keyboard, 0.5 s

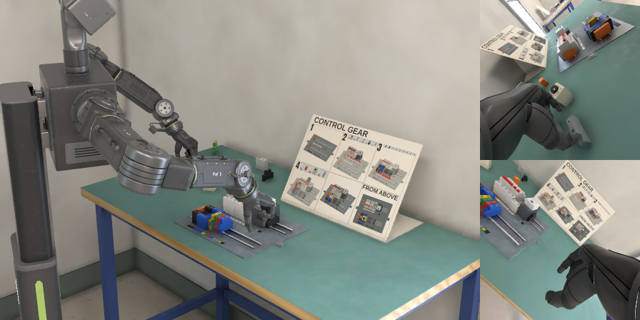R 38 823 1702, 0 100 1, 70 0 71, 21, tips 12 16 104, 12 62 105, 5 37 62, -9 34 56, -18 33 50. L -188 903 2351, 0 100 0, -89 0 46, 27, tips 12 -12 105, 13 -66 105, 5 -37 62, -8 -34 56, -18 -32 50. Base. Camera 973, 0 35 94, 100 1 0

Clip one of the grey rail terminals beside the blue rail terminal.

L> f1
